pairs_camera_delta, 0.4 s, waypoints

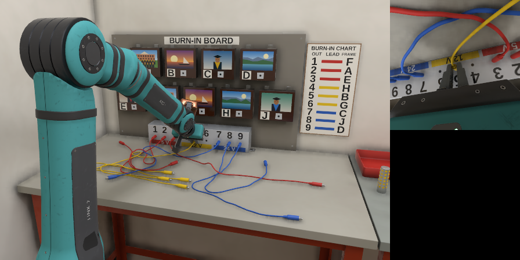R -1 40 1307, 24 36 90, -96 -8 28, 11. Camera 1277, -1 -95 -30

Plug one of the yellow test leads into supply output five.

position x=+0 y=+0 z=-1 rotation rx=+0.1 ry=+0.0 rz=+0.0 grip=+13
